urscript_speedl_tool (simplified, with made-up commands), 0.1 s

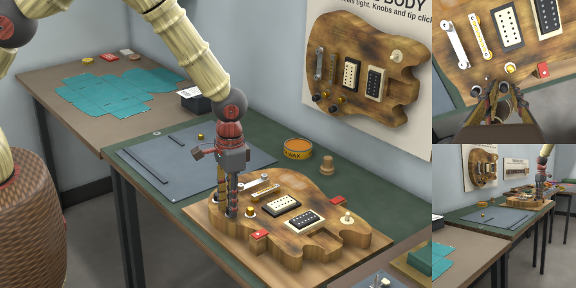R 19 788 1132, -1 100 0, 32 0 -95, 29. Base. Camera 1695, -1 47 88, 100 2 0

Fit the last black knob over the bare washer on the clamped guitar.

speedl(in_tool([0.002, 0.000, -0.051, 0.00, 0.00, 0.00]), a=5)
rq_move(200)
set_base([0.000, 0.000, 0.00])
